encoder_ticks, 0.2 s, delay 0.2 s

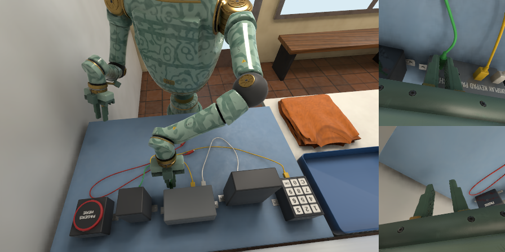R joints 18 15 -21 127 66 -143 85, 430 -184 127, 42 0 -91, 1 100 1, 28. L joints 86 28 -112 82 85 -75 116, 553 201 48, 28 16 -95, -48 88 1, 11. Torso joints 402. Base. Camera 724 363 709, -54 -25 -80, -39 92 -2
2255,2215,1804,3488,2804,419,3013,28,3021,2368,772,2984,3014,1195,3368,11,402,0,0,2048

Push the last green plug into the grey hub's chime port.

2256,2215,1804,3486,2804,420,3012,28,3019,2366,774,2971,3008,1200,3356,0,402,0,0,2048
